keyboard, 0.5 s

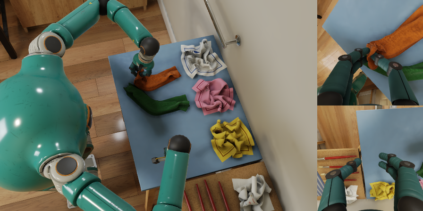R 115 1299 338, -1 100 0, -27 0 96, 40, tips 0 -29 145, 12 28 147, -12 28 147. L -18 1353 758, -17 98 7, 90 19 -40, 0, tips 0 9 147, 12 -8 148, -12 -8 148. Base. Camera 2180, 4 91 41, 100 -5 0

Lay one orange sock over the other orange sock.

L> d15 r4 s4 i5 q7 j12
